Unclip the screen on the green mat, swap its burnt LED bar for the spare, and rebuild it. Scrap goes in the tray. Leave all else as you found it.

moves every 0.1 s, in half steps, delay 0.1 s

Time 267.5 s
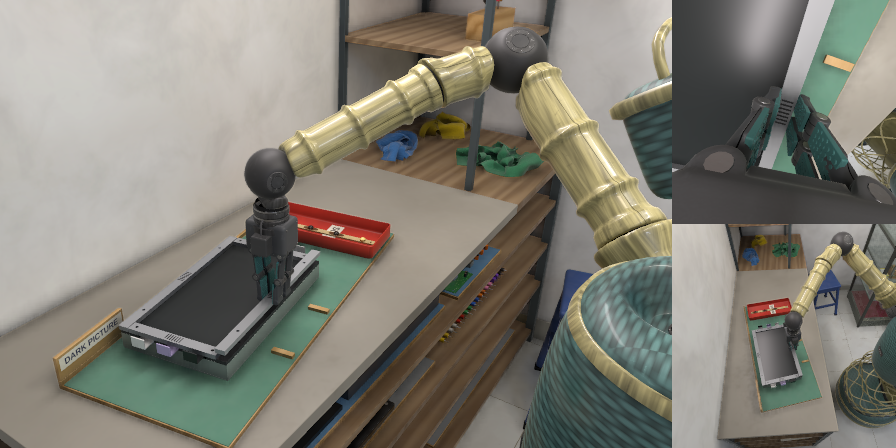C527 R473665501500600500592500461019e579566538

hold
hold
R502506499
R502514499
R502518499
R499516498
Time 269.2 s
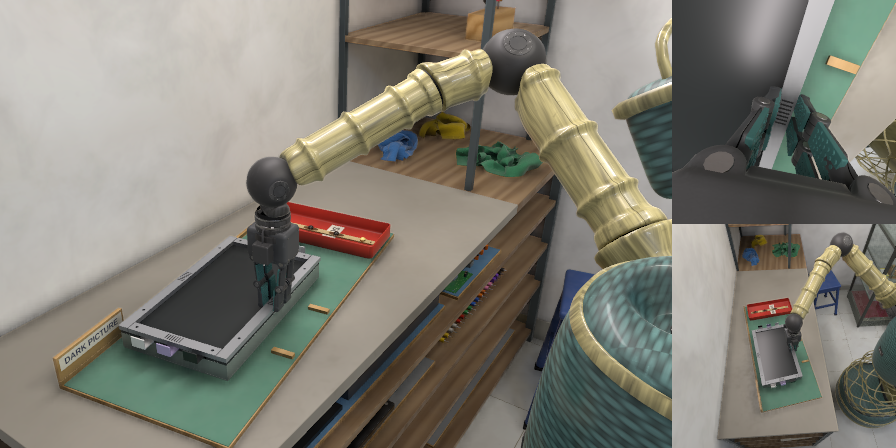C527 R473669501499600500592501461019e578567538

R500506500e500506503
R500504500
hold
hold
R500500500500500500500
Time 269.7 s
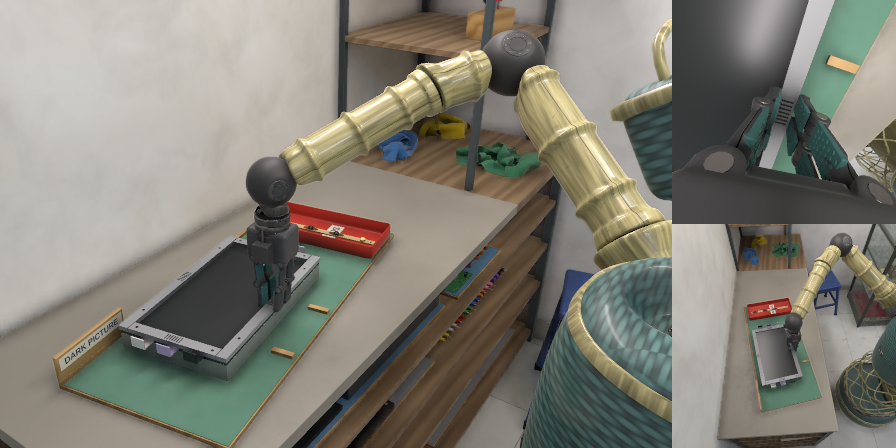C527 R473669501500600500592500460019e579567538

hold
hold
hold
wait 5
R500500500500500500515
hold
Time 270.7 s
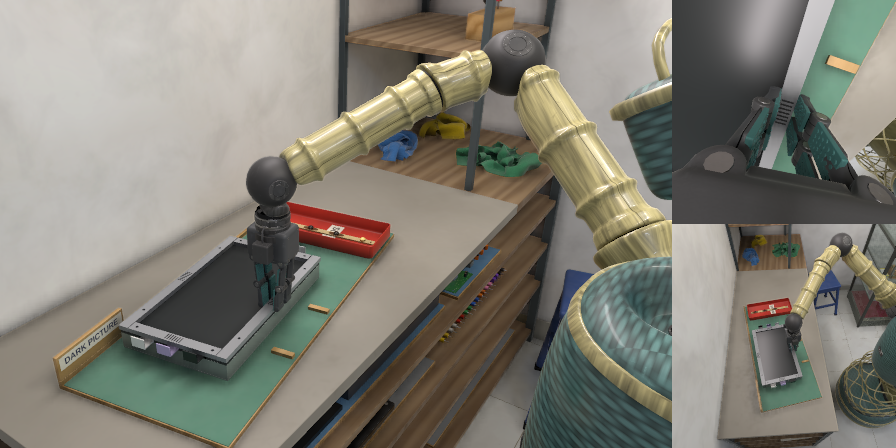C527 R473669501500600500592500461019e579567538

hold
hold
R499496498
R499490498
R503478498
